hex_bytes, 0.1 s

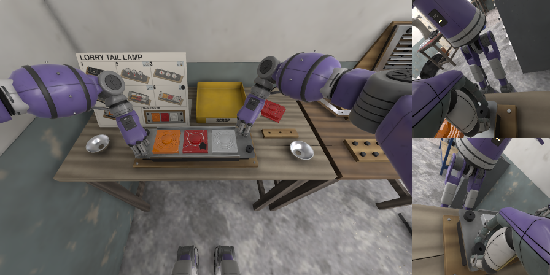R 155 453 357, -1 100 0, -62 0 -79, 18, tips 18 29 124, 24 63 125, 6 62 124, -10 41 59. L -237 453 275, 0 100 0, -56 0 83, 18, tips 14 -29 124, 24 -63 125, 6 -62 124, -10 -41 60. Base. Head 0 54. Camera 512, 0 81 58, 100 0 0

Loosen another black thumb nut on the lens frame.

80080080080180053DF798008008008008008008008008008008037E98087FA7FE8047FF536F6B800800800800800800800800800800800800800800800800800
